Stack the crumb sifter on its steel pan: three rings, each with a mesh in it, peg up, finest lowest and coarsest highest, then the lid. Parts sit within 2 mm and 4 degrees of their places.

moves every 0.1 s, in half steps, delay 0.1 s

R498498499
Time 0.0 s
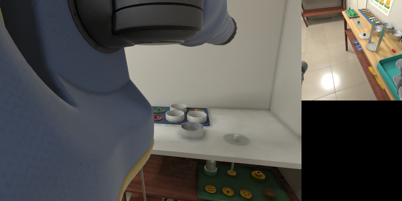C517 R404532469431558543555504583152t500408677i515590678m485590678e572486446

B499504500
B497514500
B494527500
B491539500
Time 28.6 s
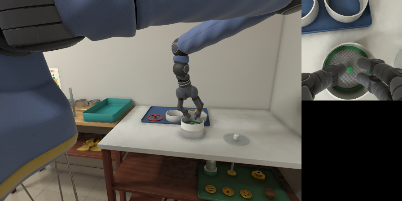C517 R551588472526595519589484457017t500479677i515519678m485519678e586467373

hold
hold
R504494517504508499500t500491500i500509500m500509500
R514494540510518498500t500483500i500518500m500517500
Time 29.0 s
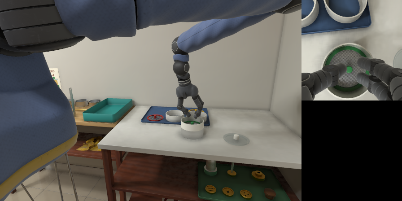C517 R551587473526595518589484457017t500479677i515519678m485519678e586467373

R523498560512524497500t500476500i500524500m500524500
R529502575512526499500t500474500i500527500m500526500
R532506581514526499500t500474500i500527500m500527500e485514549
R531510579516526496500t500474500i500528500m500527500e482514554
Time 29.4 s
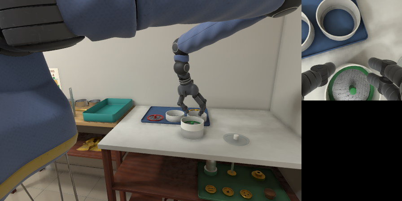C517 R556587485530593521580488441064t500455677i515542678m485542678e583469381

R531512577514526497500t500479500i500526500m500526500e482518552
R529516577514526497500t500484499e480522552
R528520573516526496500t500490499m500509499
R526520564516524496500
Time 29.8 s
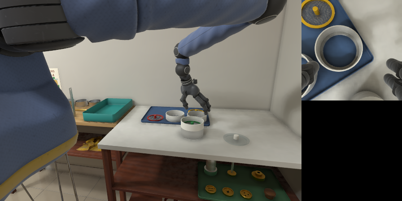C517 R564591503535591523566493425124t500427677i515574678m485574679e579471394

R518516547512520497500t500498500
R509510531510516498500
R503504514
hold
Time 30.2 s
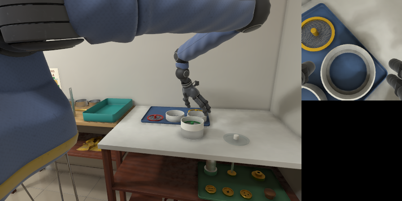C517 R568595515540588524553499415132t500422676i515576678m485577678e575476402

R498496499
hold
R498500500
R496510499
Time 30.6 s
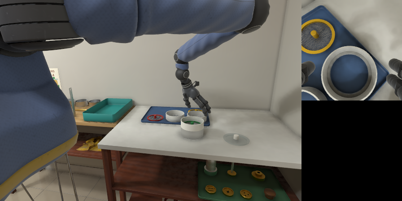C517 R569595515541588525553500415132t500422676i515576678m485577678e575477402

R493524496
R495536497
R498542499
R498536499
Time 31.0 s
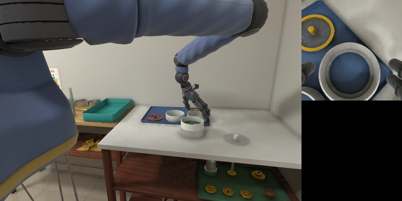C517 R568601515541588525553500415132t500422676i515576678m485577678e574480403

R498524499
R497512497
hold
R498496499
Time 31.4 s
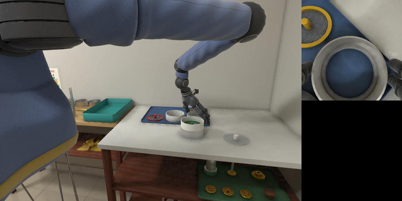C517 R568607515541588525553500415132t500422676i515576678m485577678e574483404

hold
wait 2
Rt500509500i500492500m500491500
Rt500513500i500489500m500488500
Ri500489500m500488500
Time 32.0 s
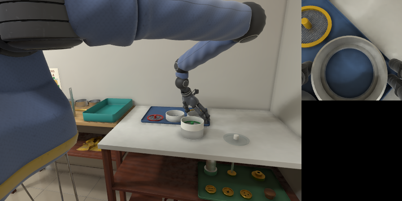C517 R568607515541588525553500415128t500424677i515575678m485575678e574483404

Rt500507500i500496500m500499500
Rt500496501i500499500m500498501
Rt500500502i500497501m500495501
Rt500505502i500493501m500491501
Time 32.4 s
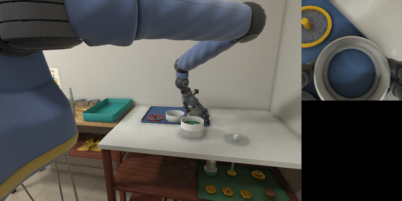C517 R568607515541588525553500415117t500429677i515568678m485568678e574483404

Rt500509501i500493501
R498490499t500511500i500491500m500491500
R498476499500496500500
R498454499500492500500e507476486
R497434495500490500500e510462481
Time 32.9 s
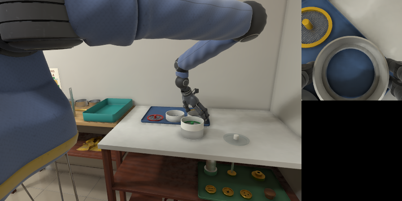C517 R568605515540588526554500416113t500430677i515565678m485566678e575482403

R491418488500488500500
R488410474500486500500
R481418455500486500500
R475428440500486500500
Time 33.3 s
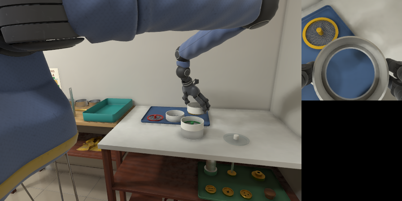C517 R567589512538588530562500421113t500430677i515565678m485566678e578472395

R470444429500486500500
R466458420498488500500
R464472412498488500500e522490423
R464484410498486500500e522496419
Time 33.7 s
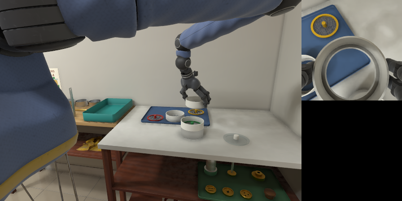C517 R561577497535587534569500428113t500430677i515565678m485566678e584467379

R464492412498486500500e520502419
R466498418498486500500
R471502433498488500500
R478504452498490500500
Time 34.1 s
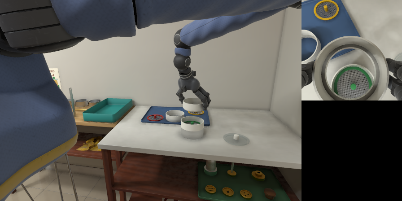C517 R554575477531587537577500436113t500430677i515565678m485566678e588466362

R485504471
R493500487
hold
hold
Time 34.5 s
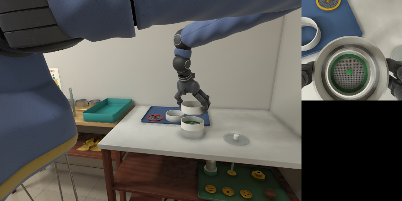C517 R552576470529588538580499440113t500430677i515565678m485566678e589468356

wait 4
R496498499
hold
hold
R496496501
hold
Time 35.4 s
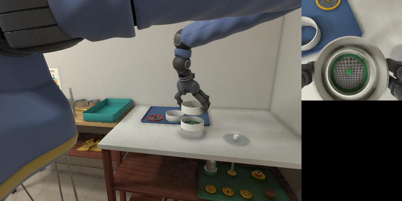C517 R552576470529588538580499440113t500430677i515565678m485566678e589468356

R496498499
R496510501
R495522503
R494536501
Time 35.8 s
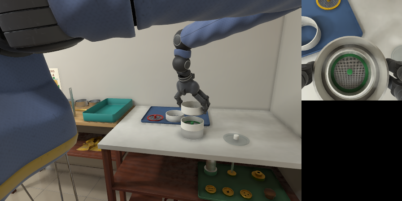C517 R551577470529588538580499440113t500430677i515565678m485566678e589468357

R496542499e502524500
R498536499502498500500e502518493
R498524499
R498516499
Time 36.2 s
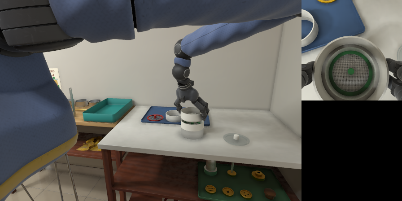C517 R551586471529588538580499440113t500430677i515565678m485566678e589472358

R496514499
hold
hold
hold
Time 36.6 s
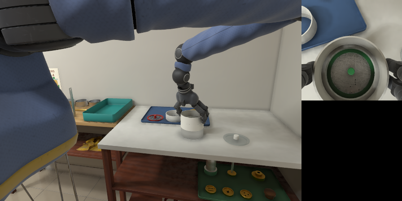C517 R551590471529588539580500440113t500430677i515565678m485566678e589474359

R498496499t500508501i500494501m500494501
Rt500503500i500498500m500498500
Rt500499500i500501500m500501500
Rt500498500i500502500m500502500
Rt500497500i500503500m500503500
Rt500496500i500504500m500504500
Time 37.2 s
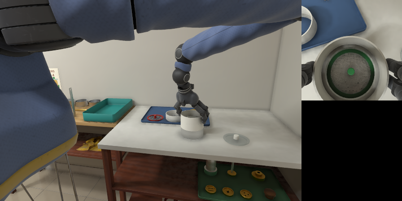C517 R551590471529588539580500440117t500428677i515567678m485567678e589474358

Rt500497500i500505500m500505500
Rt500499500i500504500
Rt500501500
hold
R498494499
R498484499
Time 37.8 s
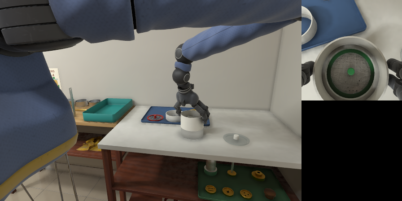C517 R551589471529588539580500440124t500425677i515572678m485573678e590474358

R496470501
R496460499
R498456499
R498460500
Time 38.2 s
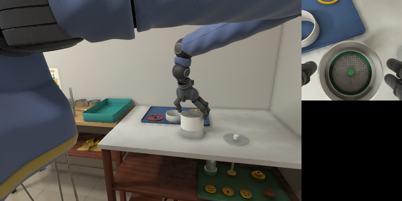C517 R551583471529588539580500440124t500425677i515572678m485573678e590472357

R498470500
R498484499
hold
hold
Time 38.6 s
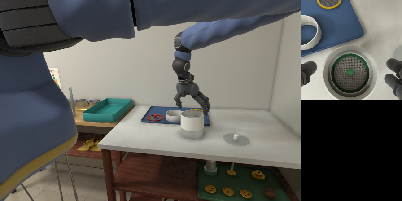C517 R551578471529588539580500440124t500425677i515572678m485573678e589469356

R504494524498498499500t500505500i500497500m500496500e496494519
R512492551494494499500t500513500i500489500m500488500e493488539
R520494573492492500500i500489500m500488500e489492556
R525496588492492500500t500508500i500489500m500488500e485496567
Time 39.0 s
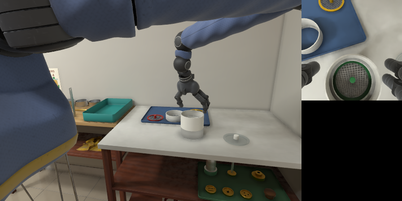C517 R553578478528589537582498443109t500434677i515566678m485565678e588468361

R527500596493492498500t500504500i500489500m500488500e481498576
R527504596493492498500t500504500i500489500m500488500e480502577
R529510594493490498500t500506500i500488500m500488500e478508577
R529512594493490498500t500508500i500488500m500488500e475510576
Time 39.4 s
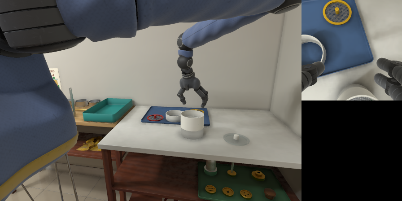C517 R560579500527591532585493448089t500440677i515553678m485551678e584466378

R527518594494492499500t500509500i500488500m500488500e472516579
R526524592493492498500t500509500i500488500m500488500e466518582
R526526592495490497500t500511500i500488500m500488500e464520581
R526530590493490498500t500512500i500488500m500488500e457524586
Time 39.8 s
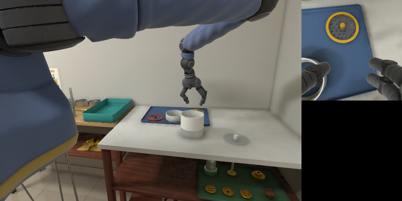C517 R566585521525593528589490455064t500451677i515538678m485537678e577468397

R527534588493492498500t500512500i500487500m500488500
R525538587495492497500t500512500i500489500m500494500
R523538579495490497500t500512500i500494500m500495500
R521534571493490498500t500512500i500496500m500496500
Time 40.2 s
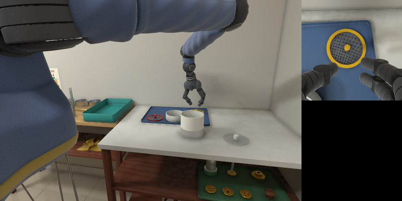C517 R572593541524594524592487462036t500466677i515524678m485525678e566473416

R515526554495494497500t500502499i500497499
R508518535497496497500t500503499i500495499m500494499
R503508514t500501500i500499500m500499500
Rt500505499i500498499m500498499
